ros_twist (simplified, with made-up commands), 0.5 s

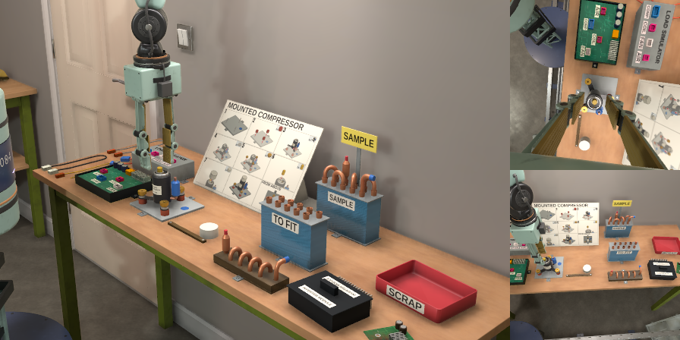R 509 60 844, 0 0 -100, 72 69 0, 56. Base. Camera 815 -1655 1458, -3 93 -35, 100 3 0

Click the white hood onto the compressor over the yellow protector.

twist: {linear: {x: 0.107, y: -0.126, z: -0.009}, angular: {x: 0.00, y: 0.00, z: 0.00}}
gripper: {position: 0.056}
cmd_vel: {linear: {x: 0.000, y: 0.000}, angular: {z: 0.000}}
